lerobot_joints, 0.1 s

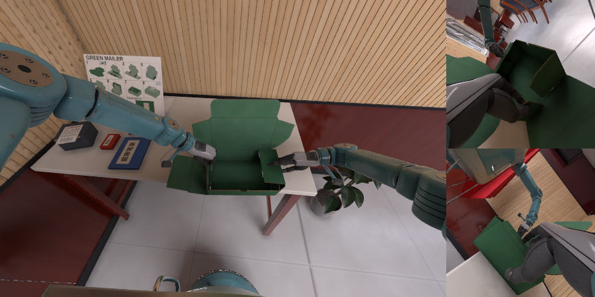R joints 68 38 -96 46 -5 77 48, 507 -191 843, 10 66 -74, -15 75 64, 44, tips 15 11 124, 14 97 124, 6 44 74. L joints 108 19 -146 86 7 13 67, 523 85 838, 23 0 -97, -2 100 0, 0, tips 17 -41 123, 18 -53 124, 7 -45 62. Torso joints 305. Base. Head 3 49. Camera 145 5 1358, 66 3 -75, 5 -100 0
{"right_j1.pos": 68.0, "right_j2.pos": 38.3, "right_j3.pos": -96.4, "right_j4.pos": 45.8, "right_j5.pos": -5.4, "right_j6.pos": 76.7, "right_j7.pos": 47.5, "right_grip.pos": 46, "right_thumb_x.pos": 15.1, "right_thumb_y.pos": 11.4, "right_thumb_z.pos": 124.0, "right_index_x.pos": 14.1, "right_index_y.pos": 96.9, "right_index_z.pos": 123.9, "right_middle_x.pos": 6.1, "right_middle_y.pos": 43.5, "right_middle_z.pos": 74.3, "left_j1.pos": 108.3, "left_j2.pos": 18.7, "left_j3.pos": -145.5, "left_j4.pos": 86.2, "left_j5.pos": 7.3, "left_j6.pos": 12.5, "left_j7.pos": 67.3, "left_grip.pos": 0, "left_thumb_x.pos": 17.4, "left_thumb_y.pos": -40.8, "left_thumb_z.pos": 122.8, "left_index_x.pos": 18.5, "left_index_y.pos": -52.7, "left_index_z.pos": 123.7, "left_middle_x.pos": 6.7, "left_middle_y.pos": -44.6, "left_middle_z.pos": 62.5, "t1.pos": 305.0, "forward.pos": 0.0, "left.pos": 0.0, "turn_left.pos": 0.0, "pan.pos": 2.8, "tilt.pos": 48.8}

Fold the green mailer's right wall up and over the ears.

{"right_j1.pos": 67.7, "right_j2.pos": 37.5, "right_j3.pos": -96.8, "right_j4.pos": 43.4, "right_j5.pos": -6.2, "right_j6.pos": 77.4, "right_j7.pos": 47.2, "right_grip.pos": 30, "right_thumb_x.pos": 15.2, "right_thumb_y.pos": 11.5, "right_thumb_z.pos": 124.0, "right_index_x.pos": 17.1, "right_index_y.pos": 67.4, "right_index_z.pos": 123.9, "right_middle_x.pos": 6.1, "right_middle_y.pos": 43.6, "right_middle_z.pos": 73.7, "left_j1.pos": 108.0, "left_j2.pos": 18.5, "left_j3.pos": -145.6, "left_j4.pos": 85.6, "left_j5.pos": 7.3, "left_j6.pos": 12.7, "left_j7.pos": 67.3, "left_grip.pos": 0, "left_thumb_x.pos": 22.0, "left_thumb_y.pos": -56.8, "left_thumb_z.pos": 116.0, "left_index_x.pos": 20.1, "left_index_y.pos": -34.6, "left_index_z.pos": 114.7, "left_middle_x.pos": 6.6, "left_middle_y.pos": -44.6, "left_middle_z.pos": 62.4, "t1.pos": 304.3, "forward.pos": 0.0, "left.pos": 0.0, "turn_left.pos": 0.0, "pan.pos": 2.8, "tilt.pos": 48.7}
